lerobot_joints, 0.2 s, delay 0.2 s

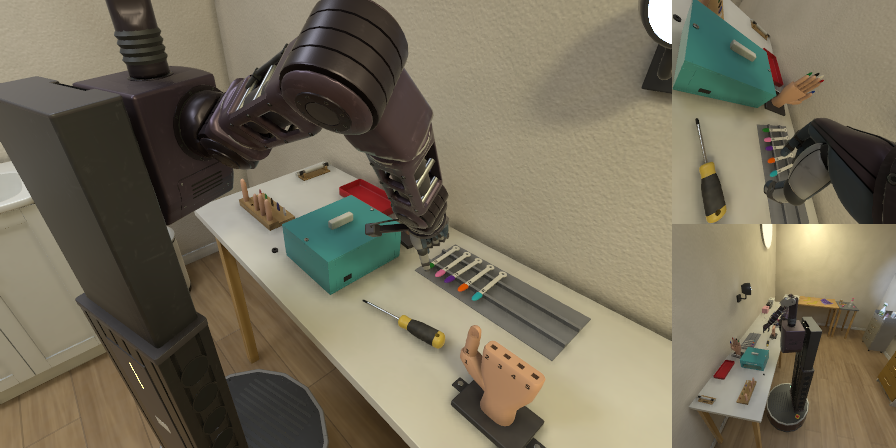R joints 37 128 -88 131 9 1 56, 230 -425 192, 8 -20 -98, 92 39 0, 22, tips 13 15 104, 13 63 105, 5 36 62, -9 34 54, -19 33 48. Torso joints 731. Base. Camera -313 -614 644, 67 48 -56, 56 -83 -4
{"j1.pos": 37.0, "j2.pos": 127.7, "j3.pos": -88.5, "j4.pos": 130.9, "j5.pos": 8.7, "j6.pos": 1.2, "j7.pos": 56.5, "grip.pos": 28, "thumb_x.pos": 12.7, "thumb_y.pos": 14.8, "thumb_z.pos": 104.1, "index_x.pos": 12.6, "index_y.pos": 63.2, "index_z.pos": 105.2, "middle_x.pos": 5.1, "middle_y.pos": 36.2, "middle_z.pos": 62.0, "ring_x.pos": -8.6, "ring_y.pos": 33.8, "ring_z.pos": 54.0, "little_x.pos": -18.5, "little_y.pos": 33.4, "little_z.pos": 48.0, "t1.pos": 731.4, "forward.pos": 0.0, "left.pos": 0.0, "turn_left.pos": 0.0}

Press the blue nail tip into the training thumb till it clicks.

{"j1.pos": 5.6, "j2.pos": 118.4, "j3.pos": -55.3, "j4.pos": 129.1, "j5.pos": 1.1, "j6.pos": 10.1, "j7.pos": 55.1, "grip.pos": 28, "thumb_x.pos": 12.7, "thumb_y.pos": 14.7, "thumb_z.pos": 104.9, "index_x.pos": 12.6, "index_y.pos": 63.1, "index_z.pos": 105.2, "middle_x.pos": 5.1, "middle_y.pos": 36.3, "middle_z.pos": 62.2, "ring_x.pos": -8.6, "ring_y.pos": 33.9, "ring_z.pos": 55.0, "little_x.pos": -18.1, "little_y.pos": 33.3, "little_z.pos": 49.3, "t1.pos": 731.4, "forward.pos": -0.1, "left.pos": -0.1, "turn_left.pos": 0.0}
